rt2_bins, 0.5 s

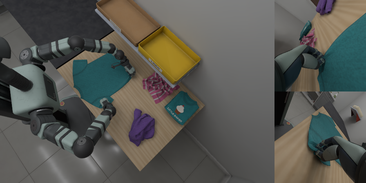R 392 -147 833, -1 3 -100, -21 98 3, 0, tips 15 39 101, 22 48 105, 4 46 104, -10 44 102. L 650 27 833, 5 -3 -100, -54 84 -5, 0, tips 16 -41 100, 18 -52 105, 4 -49 104, -10 -45 102. Base. Camera 464 -465 1963, 16 29 -95, 94 -34 6

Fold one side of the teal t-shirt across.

0 128 130 134 127 128 128 255 129 129 127 128 127 128 129 126 128 128 126 128 128 128 130 127 127 128 255 128 128 128 128 128 128 128 128 128 128 128 128 128 128 128
